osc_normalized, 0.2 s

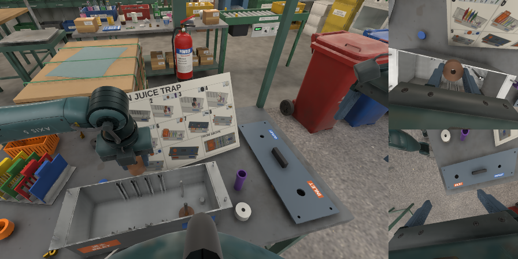R 380 -332 317, 0 0 -100, 97 25 0, 110. L 388 168 178, 16 5 -99, 26 -97 -1, 43. Base. Camera 111 3 573, 72 2 -69, 3 -100 0

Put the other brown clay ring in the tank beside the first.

[0.000, 0.000, 0.000, 0.000, 0.000, 0.000, -1.00, -0.010, -0.291, 0.000, 0.000, 0.000, 0.000, 0.39, 0.000, 0.000, 0.000]
